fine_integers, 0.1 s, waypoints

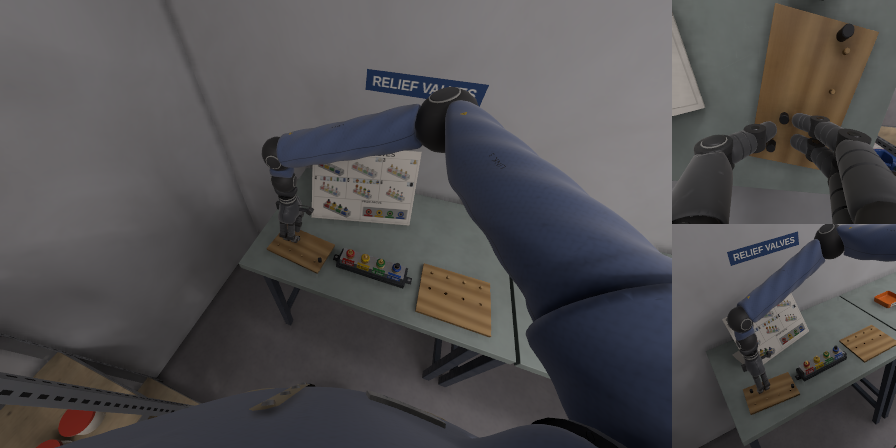R 704 237 56, 1 0 -100, -98 19 -1, 18, tips 0 -21 177, 15 20 178, -15 20 178. Base. Camera 135 8 818, 63 8 -77, 12 -99 0
70420,23655,5594,-19930,24204,-72,1822,0,-2109,17651,1517,1966,17795,-1517,1960,17772,0,0,0

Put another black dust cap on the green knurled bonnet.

70420,23571,4294,-19941,24191,4,1950,0,-2101,17654,1517,2001,17838,-1517,1889,17840,-10,-12,-2
